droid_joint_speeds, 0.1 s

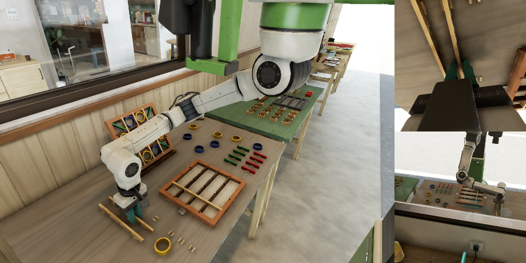R joints 12 59 -101 93 -122 82 -94, 631 296 19, 0 0 -100, 1 -100 0, 20. Torso joints 526. Base. Camera 175 571 650, 51 -70 -51, -80 -60 2

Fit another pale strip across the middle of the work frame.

[0.00, 0.00, 0.00, 0.00, 0.00, 0.00, 0.00, 0.79, 0.000, 0.000, 0.000, 0.00]
